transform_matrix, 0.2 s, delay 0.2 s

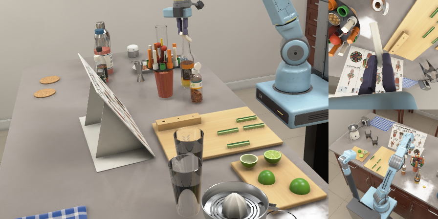R 538 30 309, 2 9 -100, -66 75 5, 11. Base. Camera 930 1490 714, -18 -89 -43, -97 23 -8
matrix: -0.747 -0.664 0.019 0.538 -0.661 0.746 0.087 0.030 -0.072 0.052 -0.996 0.309; gripper: 0.011
base: 0.000 0.000 0.000

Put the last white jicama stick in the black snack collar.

matrix: -0.526 -0.843 0.110 0.547 -0.774 0.528 0.350 -0.058 -0.353 0.099 -0.930 0.320; gripper: 0.008
